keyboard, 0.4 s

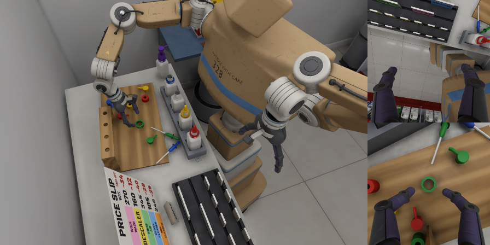R -220 964 684, 37 93 -6, -17 0 -99, 55, tips 0 -36 146, 0 36 147. L 219 670 364, 0 100 0, -57 0 82, 126, tips 0 75 146, 0 -74 147. Base. Camera 1876, 0 83 56, 100 0 0

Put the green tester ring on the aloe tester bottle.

R> d13 f32 s2 q1 x16 thumb 0 5 0 index 0 -4 0
